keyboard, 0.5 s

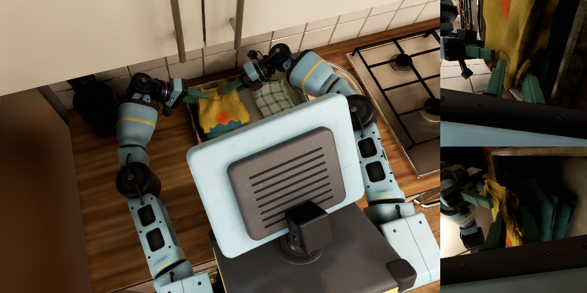R 29 962 647, -83 45 -33, 40 89 21, 22. L -54 960 623, 89 45 12, -45 89 -1, 24. Base. Camera 1944, 0 91 42, 100 -1 0

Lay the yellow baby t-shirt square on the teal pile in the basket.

R> d7 w2 e3 j1 z3 L> a6 s2 i1 q5 z3
